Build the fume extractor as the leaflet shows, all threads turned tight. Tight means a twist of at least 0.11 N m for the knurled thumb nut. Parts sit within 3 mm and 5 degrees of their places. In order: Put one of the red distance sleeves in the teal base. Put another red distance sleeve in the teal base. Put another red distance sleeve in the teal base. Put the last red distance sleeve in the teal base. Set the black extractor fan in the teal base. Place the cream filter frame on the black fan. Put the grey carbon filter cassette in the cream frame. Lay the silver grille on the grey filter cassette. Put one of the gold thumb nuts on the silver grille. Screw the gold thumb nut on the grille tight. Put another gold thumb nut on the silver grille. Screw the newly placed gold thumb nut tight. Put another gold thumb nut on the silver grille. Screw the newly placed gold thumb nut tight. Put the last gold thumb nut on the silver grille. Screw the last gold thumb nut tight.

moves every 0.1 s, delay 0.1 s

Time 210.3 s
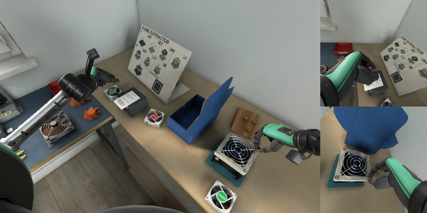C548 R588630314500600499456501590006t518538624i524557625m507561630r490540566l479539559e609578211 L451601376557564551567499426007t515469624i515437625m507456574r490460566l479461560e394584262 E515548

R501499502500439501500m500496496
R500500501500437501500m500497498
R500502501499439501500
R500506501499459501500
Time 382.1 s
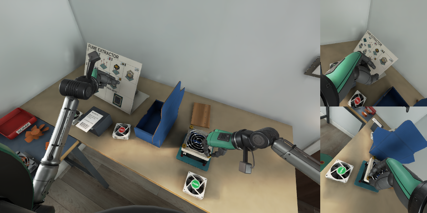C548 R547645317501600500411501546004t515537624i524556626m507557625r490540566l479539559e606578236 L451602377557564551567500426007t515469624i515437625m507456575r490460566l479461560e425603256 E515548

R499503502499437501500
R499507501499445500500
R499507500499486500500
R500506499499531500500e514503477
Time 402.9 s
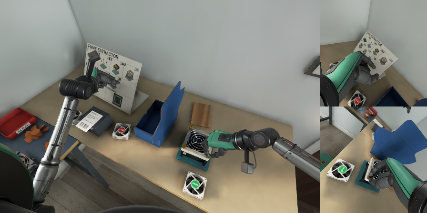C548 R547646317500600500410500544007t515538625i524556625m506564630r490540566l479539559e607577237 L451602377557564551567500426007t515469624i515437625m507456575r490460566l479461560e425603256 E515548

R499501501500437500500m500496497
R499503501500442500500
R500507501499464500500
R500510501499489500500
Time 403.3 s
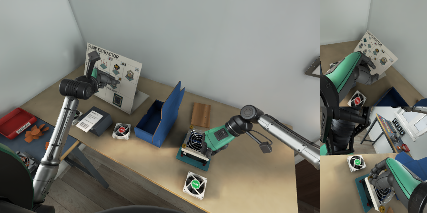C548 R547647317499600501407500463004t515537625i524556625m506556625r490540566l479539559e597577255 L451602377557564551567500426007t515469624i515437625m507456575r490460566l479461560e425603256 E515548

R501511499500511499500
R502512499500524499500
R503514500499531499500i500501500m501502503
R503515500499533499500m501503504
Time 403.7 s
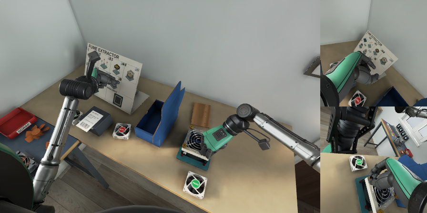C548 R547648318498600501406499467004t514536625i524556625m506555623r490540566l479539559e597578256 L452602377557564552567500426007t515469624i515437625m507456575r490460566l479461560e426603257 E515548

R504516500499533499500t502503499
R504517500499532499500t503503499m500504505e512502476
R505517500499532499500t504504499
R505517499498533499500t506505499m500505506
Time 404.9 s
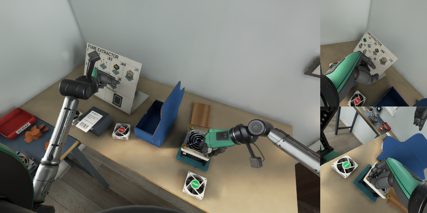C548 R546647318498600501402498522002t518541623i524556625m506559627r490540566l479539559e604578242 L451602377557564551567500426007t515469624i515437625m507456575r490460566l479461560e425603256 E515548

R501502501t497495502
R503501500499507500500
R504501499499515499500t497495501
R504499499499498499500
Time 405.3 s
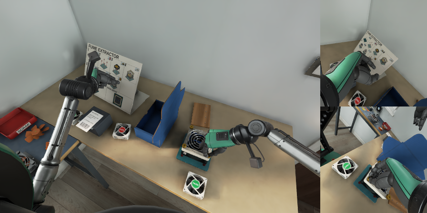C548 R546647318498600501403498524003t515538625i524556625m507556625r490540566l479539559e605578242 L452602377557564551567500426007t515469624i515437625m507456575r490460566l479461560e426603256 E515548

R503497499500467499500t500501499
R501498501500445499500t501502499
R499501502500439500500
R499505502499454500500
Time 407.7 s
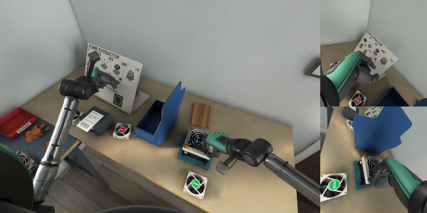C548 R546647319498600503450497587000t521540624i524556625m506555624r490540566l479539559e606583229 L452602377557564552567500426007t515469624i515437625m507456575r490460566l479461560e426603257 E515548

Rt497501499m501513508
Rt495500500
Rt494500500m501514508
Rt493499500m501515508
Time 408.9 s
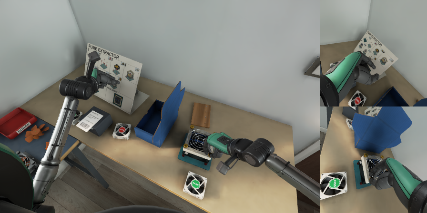C548 R547647318499600501451498587004t510537624i524556625m506558626r490540566l479539559e606582228 L452602377557564551567500426007t515469624i515437625m507456575r490460566l479461560e426603256 E515548

R500493499t507500501
R499493501m500499499
R499495500m499489495
Rt502500500m499488494
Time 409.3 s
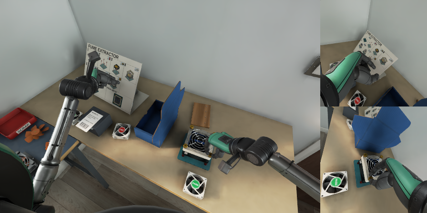C548 R547645317499600500451500587011t513537624i524556625m508569631r490540566l479539559e606581227 L451602377557564551567500426007t515469624i515437625m507456575r490460566l479461560e425603256 E515548

Rm499492496
hold
hold
hold
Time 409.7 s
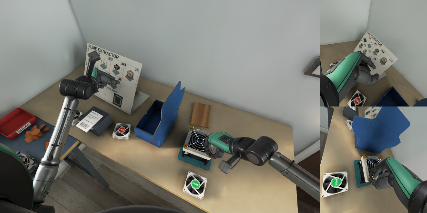C548 R547644317499600500451500587004t515537624i524556625m506556625r490540566l479539559e607581227 L451602377557564551567500426007t515469624i515437625m507456575r490460566l479461560e425603256 E515548

hold
hold
R499500501
hold
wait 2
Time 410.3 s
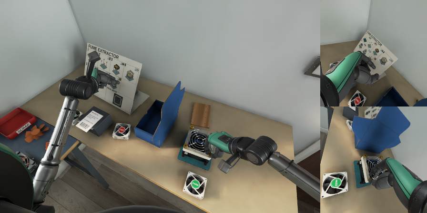C548 R547644317499600500451500587004t515537624i524556625m506556625r490540566l479539559e606581228 L451602377557564551567500426007t515469624i515437625m507456575r490460566l479461560e425603256 E515548

R503504501500512500500
R505507503500519500500
R503505502500499500500
R502500501501471499500
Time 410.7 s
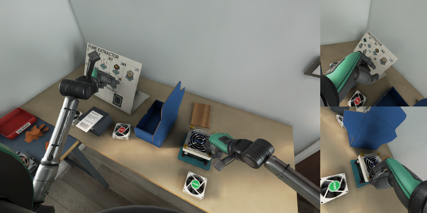C548 R548646318499600500464500593004t515537624i524556625m506556625r490540566l479539559e604583226 L451602377557564551567500426007t515469624i515437625m507456575r490460566l479461560e425603256 E515548

R502497501501456499500e518472526
R503498502500453500500
R503499502500453500500
R501499501500448501500
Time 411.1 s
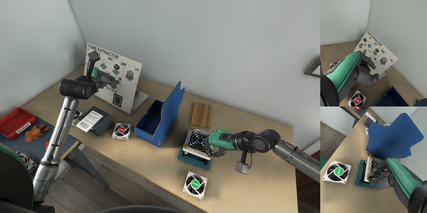C548 R548646318500600500418500557004t515537624i524556625m506556625r490540566l479539559e609575234 L451602377557564551567500426007t515469624i515437625m507456575r490460566l479461560e425603256 E515548

R499499501500442501500
R499500501500438501500
R499502501500438500500
R500505502500454500500
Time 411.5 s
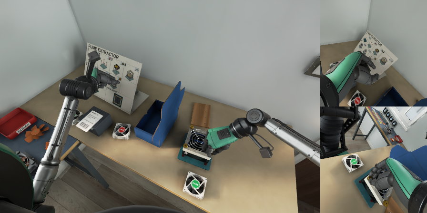C548 R549646318499600501402499480004t515537624i524556625m506556625r490540566l479539559e602576250 L451602377557564551567500426007t515469624i515437625m507456575r490460566l479461560e425603256 E515548

R500509501499478500500
R500510499499503499500
R502511499500520499500
R503512499500529499500t500501500
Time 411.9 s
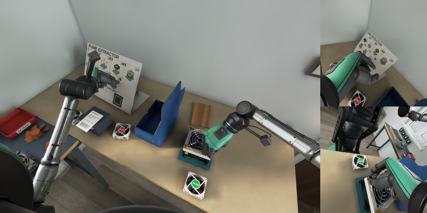C548 R548647319499600501409499458004t515536625i524556625m506554623r490540566l479539559e596576259 L452602377557564551567500426007t515469624i515437625m507456575r490460566l479461560e426603256 E515548

R503513500499532500500m500503503e515503475
R503515500499533500500t502502500
R504516500499533499500t504502500m500503504
R504516500499533499500
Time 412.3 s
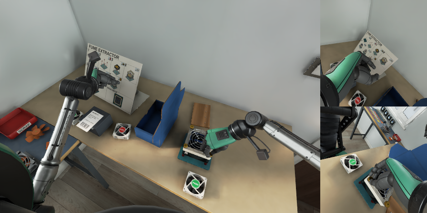C548 R548648319498600502400498500004t511536624i524556625m506555623r490540566l479539559e602577250 L452602377557564552567500426007t515469624i515437625m507456575r490460566l479461560e426604257 E515548

R505517500498533500500t507502500m500504505
R505517500498533500500
R505516499498532500500t509502500
R501515497499532500500t508498501m500499499
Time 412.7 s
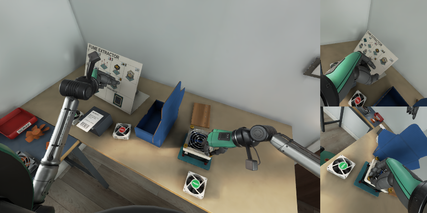C548 R548648320499600501410499544003t512541623i524557625m507559628r490540566l479539559e607577241 L452602377557564552567500426007t515469624i515437625m507456575r490460566l479461560e426603257 E515548

R500515496499532501500t509497502m500498498
R500515496498532501500t510496503m500498498
R499515496498532501500t511495503i499497500
R499515496498524501500t512494503i499496499
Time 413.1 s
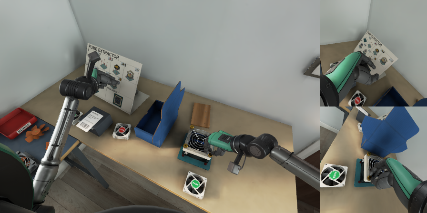C548 R549648320500600501438499578001t511542623i524559626m507557626r490540566l479539559e608578234 L452602377557564551567500426007t515469624i515437625m507456575r490460566l479461560e426604257 E515548

Rt513493503
R498515495t514492503i499496499
Rt515491503i499496499
Rt516490503
R498509494t517483503i499503499m500506500
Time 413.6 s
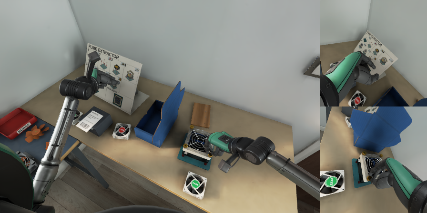C548 R549648320500600502450498587001t511541623i524557626m507557626r490540566l479539559e607580230 L451602377557564551567500426007t515469624i515437625m507456575r490460566l479461560e425603256 E515548

R498501494t518476502i499511499m500511500
R497492493t519467500i499516498m500516500
R498484494t509472499i500514500
R500476489t491496500
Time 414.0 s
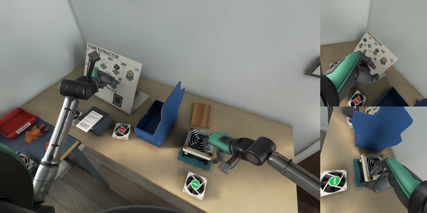C548 R548646318500600500450500587040t529515625i523570624m507570626r490540566l479539559e607580229 L451602377557564551567500426007t515469624i515437625m507456575r490460566l479461560e425603256 E515548

R501475477t487507500
R501476469t489510500
R501477466
R501482471
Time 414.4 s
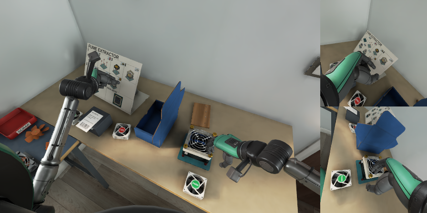C548 R549636308499600500450499587041t516518624i523575625m507574626r490540566l479539559e612574223 L451602377557564551567500426007t515469624i515437625m507456575r490460566l479461560e425603256 E515548

R501486479t499501500
R500492488
hold
hold
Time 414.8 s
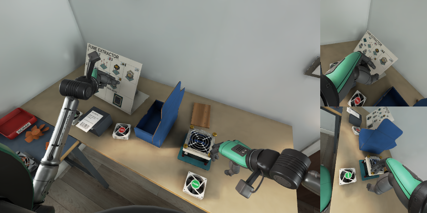C548 R549631300499600500450499587040t515519624i523575625m507574626r490540566l479539559e616568217 L451602377557564551567500426007t515469624i515437625m507456575r490460566l479461560e425603256 E515548

hold
hold
hold
hold
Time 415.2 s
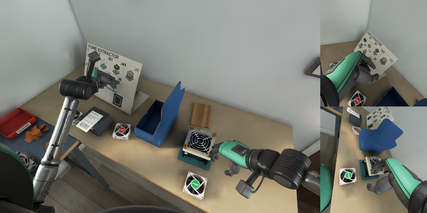C548 R549631300499600500450500587040t515519624i523575625m507574626r490540566l479539559e616568217 L451602377557564551567500426007t515469624i515437625m507456575r490460566l479461560e425603256 E515548

hold
hold
hold
hold
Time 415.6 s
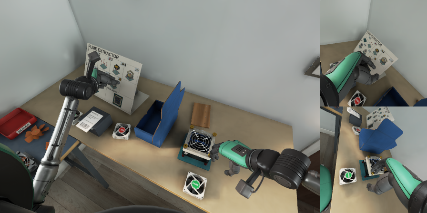C548 R549631301499600500450500587040t515519624i523575625m507574626r490540566l479539559e616568217 L451602377557564551567500426007t515469624i515437625m507456575r490460566l479461560e425603256 E515548

hold
hold
hold
hold
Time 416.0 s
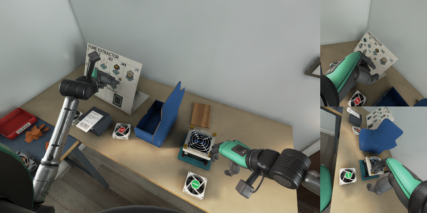C548 R549631301499600500450500587040t515519624i523575625m507574626r490540566l479539559e616568217 L451602377557564551567500426007t515469624i515437625m507456575r490460566l479461560e425603256 E515548

done
